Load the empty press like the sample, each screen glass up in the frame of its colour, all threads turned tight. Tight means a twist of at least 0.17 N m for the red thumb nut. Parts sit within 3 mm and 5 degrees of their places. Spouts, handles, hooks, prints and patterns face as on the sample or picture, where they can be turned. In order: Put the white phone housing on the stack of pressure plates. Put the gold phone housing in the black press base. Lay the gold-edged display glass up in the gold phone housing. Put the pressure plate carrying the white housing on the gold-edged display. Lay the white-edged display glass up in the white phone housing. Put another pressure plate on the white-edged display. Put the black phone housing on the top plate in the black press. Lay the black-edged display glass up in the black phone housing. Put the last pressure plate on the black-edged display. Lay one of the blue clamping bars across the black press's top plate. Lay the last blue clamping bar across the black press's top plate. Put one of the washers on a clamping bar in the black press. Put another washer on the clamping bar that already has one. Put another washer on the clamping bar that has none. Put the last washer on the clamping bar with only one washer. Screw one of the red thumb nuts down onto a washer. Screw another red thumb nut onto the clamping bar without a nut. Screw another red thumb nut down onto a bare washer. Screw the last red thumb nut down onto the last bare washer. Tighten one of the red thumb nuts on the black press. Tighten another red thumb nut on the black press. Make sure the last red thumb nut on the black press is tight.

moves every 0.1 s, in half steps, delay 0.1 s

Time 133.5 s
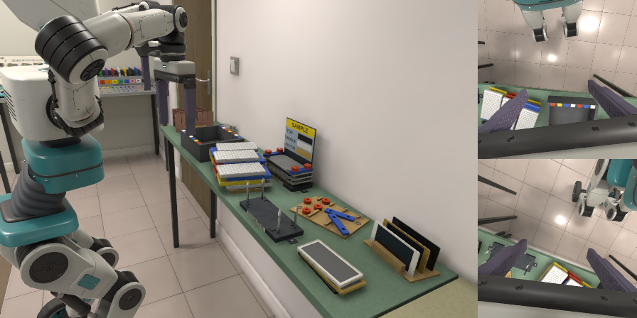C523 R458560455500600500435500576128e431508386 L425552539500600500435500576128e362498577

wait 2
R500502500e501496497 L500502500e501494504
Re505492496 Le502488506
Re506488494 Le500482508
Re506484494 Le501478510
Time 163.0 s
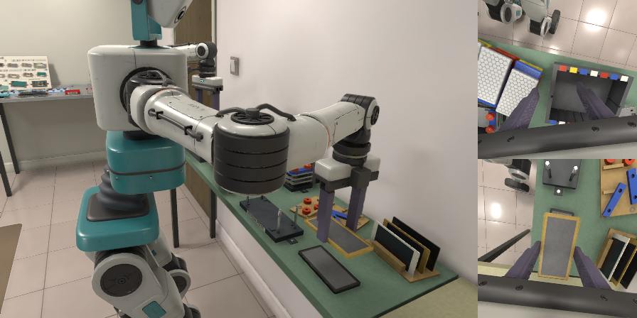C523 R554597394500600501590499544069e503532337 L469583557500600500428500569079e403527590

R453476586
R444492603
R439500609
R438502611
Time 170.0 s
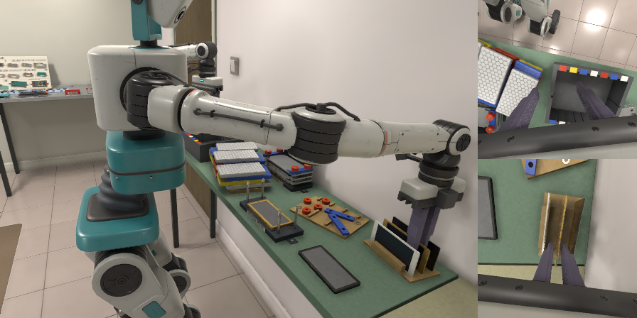C523 R602612399500600500595500532016e531538375 L469583557500600500428500569079e403527590

R500500500500498500484
hold
R500500500500500500500
hold
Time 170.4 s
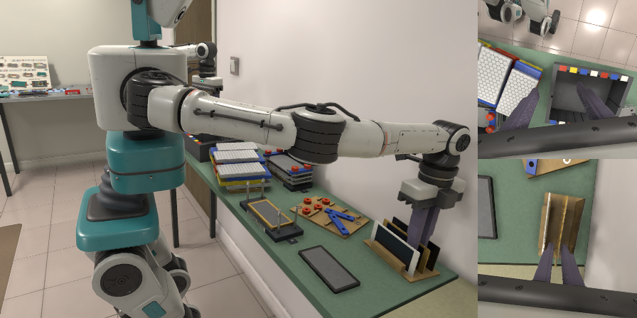C523 R602612399500600500595500533010e531538375 L469583557500600500428500569079e403527590

hold
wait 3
R492500496
R483500493
R477500488
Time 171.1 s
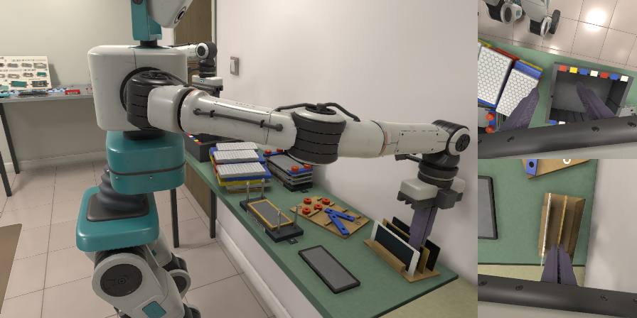C523 R602612399500600500595500532002e531538374 L469583557500600500428500569079e403527590

R476500489
R478500490
R481498491
R487482493
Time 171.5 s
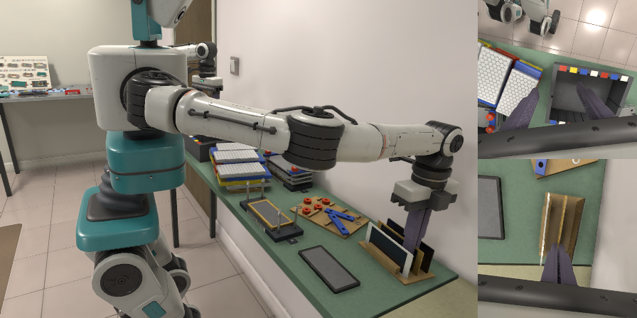C523 R597612397501600500595499532002e528537367 L469583557500600500428500569079e403527590

R495464497
R500442500
R501428502
R501416502
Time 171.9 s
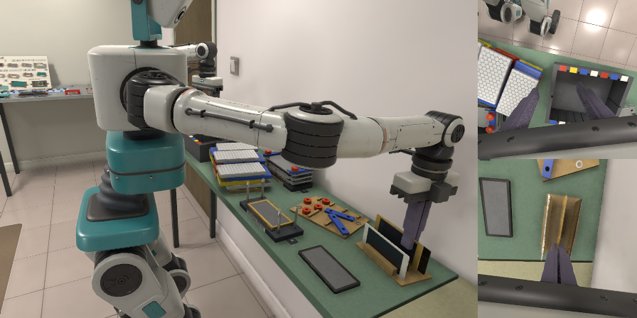C523 R596605396500600500595500532002e527535364 L469583557500600500428500569079e403527590

R499414503
R484428517e500466500
R468450537e496474493
R444474557
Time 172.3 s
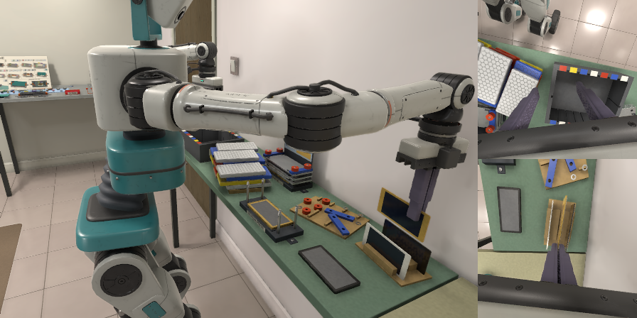C523 R594587397500600500595500532002e527528364 L469583557500600500428500569079e403528590

R429492574
R421500583
R422500585
R421502583
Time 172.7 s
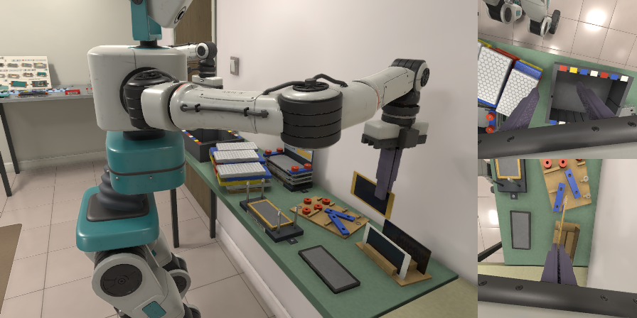C523 R580584412501600499595499532002e525526361 L469583557500600500428500569079e403527590

R422502580
R437500568
R456500549
R479500525
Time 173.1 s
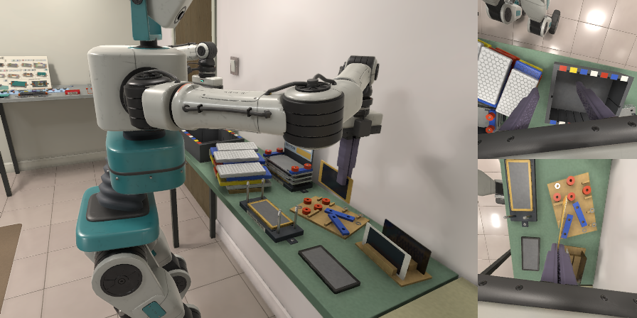C523 R564584428501600499595500532002e527527364 L469583557500600500428500569079e403527590

R492500509
hold
hold
B500500499
B500500489
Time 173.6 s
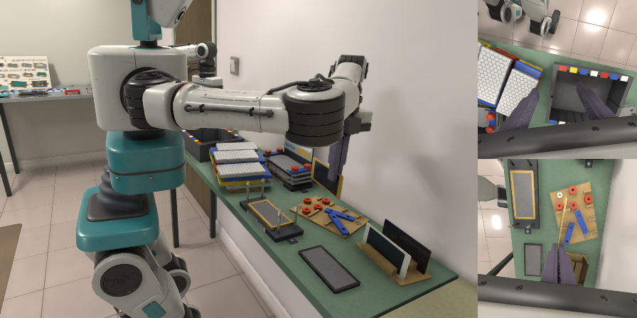C523 R561584432500600500595500532002e527527365 L469583557500600500428500569079e403527590

B500500472
R501500497 B500500455
L501500497 B500500444
R499500498 L501500497 B500500441
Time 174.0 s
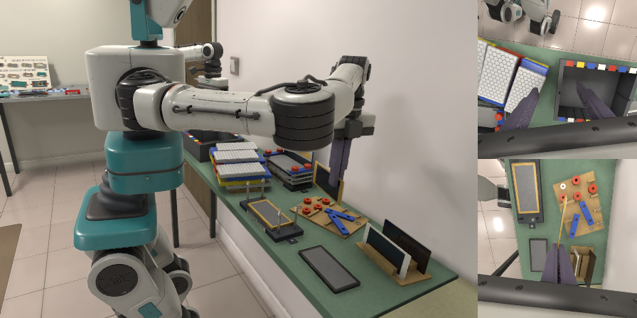C523 R559584421500600500597500525002e520527358 L477583553500600500433500574079e413527591

B500500446
B500500459
B500500477
R501500502 L499500503
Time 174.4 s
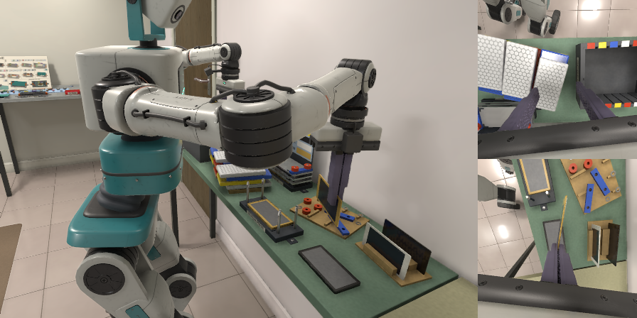C523 R552584400500600500600500509002e504527344 L493583544500600500446500584079e436527592

R501500504
hold
hold
hold
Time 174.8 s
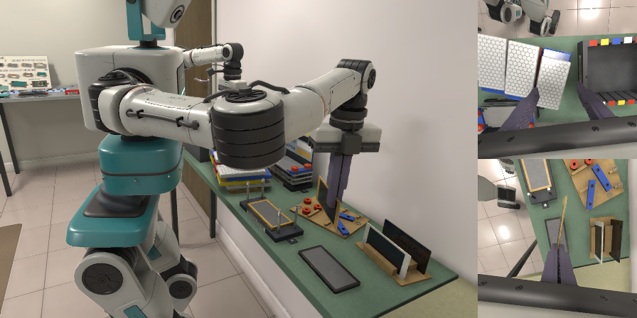C523 R552584399500600500600500508002e503527343 L493583543500600500447500585079e437527592

R492498507506510505500 L508498472495500497500
R482494516512522511500 L518494442489500493500
R470490524521538521500 L530490407486498490500
R460488533528550529500 L537488382481498487500
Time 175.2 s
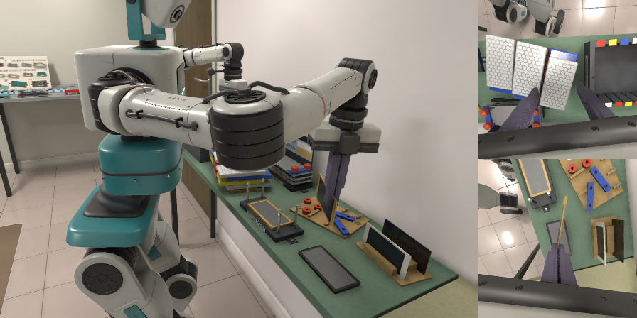C523 R550584401496600504600504501002e503527343 L495582537503600496447504584079e440526591

R457486536527554534500 L542486370479498486500
R455484537526554538500 L542484370476498484500e576468475
R455482539523552541500 L542484370476500484500e578468468
R455480537520550544500 L542484370476500484500e578470461
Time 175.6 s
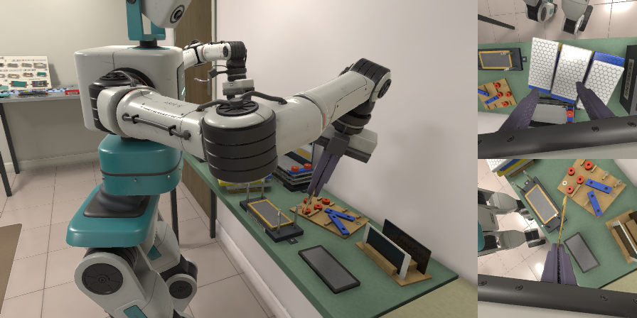C523 R541581408479593528589531466002e500530340 L504579511513598483446522582079e458520587

R457480536519548547500 L542484370474498485500
R459480536517546547500 L542482372474498485500
R466484527512534540500 L542482370476498484500
R478490517509522529500 L543482369476498484500e577486432
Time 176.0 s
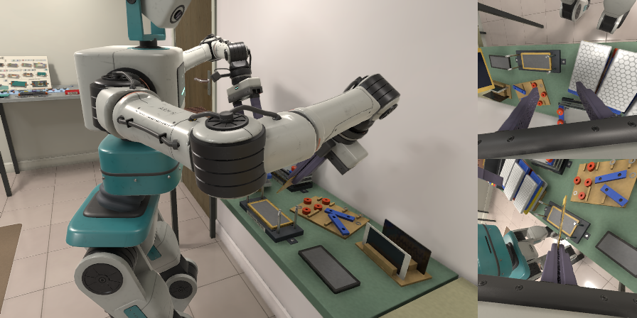C523 R531576416463578551556562445002e497533337 L513576483523591467449540576079e476514577

R490494509505512515500 L543482369476498484500e572490430
R497498503 L542480372476500484500e567498425
L542480372476500484500e563506420
L541480376477498486500e557512420
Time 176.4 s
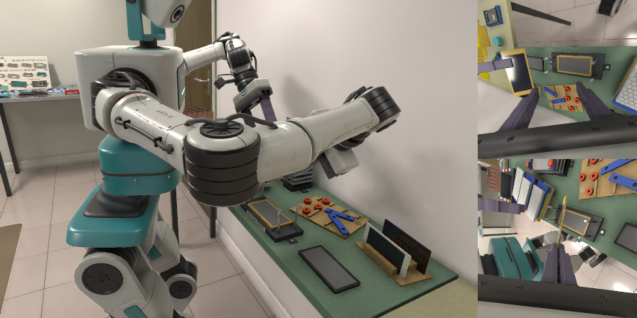C523 R528575419459570558540571442002e495535336 L522572455533582453454557568079e492512561

L533484398479498488500e542514433
L526488427484500490500
L516494464492500494500
L507496487
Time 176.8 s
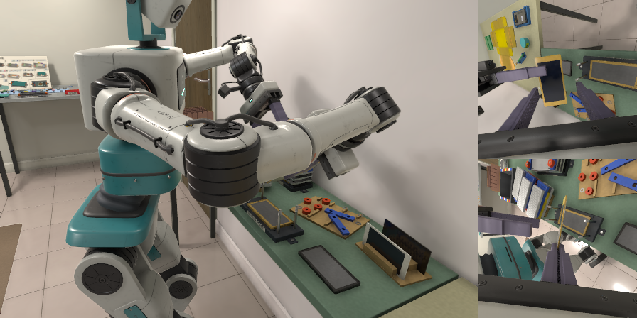C523 R528575419459570558540571442002e495535336 L529569433540572443458569559079e502514546

hold
hold
L509514489
L518526478
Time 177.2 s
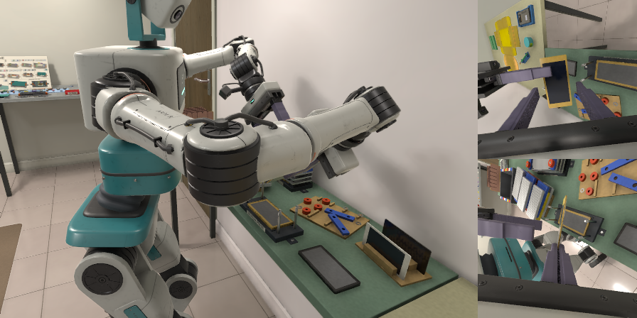C523 R528575419459570558540571442002e495535336 L530569431540571442459571558079e503515545

L519530473
L516524478
L512520484
L509516487
